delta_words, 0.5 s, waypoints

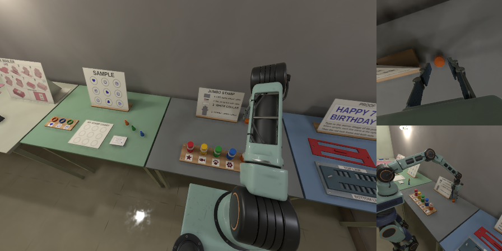R 424 714 583, 0 100 0, 98 0 -19, 52. Base. Camera 772, 0 81 58, 100 0 0

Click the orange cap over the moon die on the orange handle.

R down 23 tipaway 0 close 39 B499500500
